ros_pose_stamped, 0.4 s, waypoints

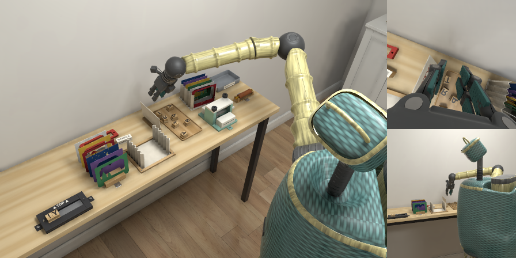R 744 -573 141, 43 -27 -86, -53 -85 0, 33. Base. Camera 327 722 1179, 13 -72 -68, -97 -23 6
pose: {position: {x: 0.7445, y: -0.5731, z: 0.1407}, orientation: {x: 0.928, y: -0.264, z: 0.254, w: 0.071}}
gripper: {position: 0.0333}
base: {forward: 0.0000, left: 0.0000, turn_left: 0.000}

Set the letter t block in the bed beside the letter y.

pose: {position: {x: 0.7435, y: -0.5758, z: 0.0623}, orientation: {x: 0.927, y: -0.265, z: 0.255, w: 0.074}}
base: {forward: -0.0001, left: 0.0000, turn_left: -0.001}
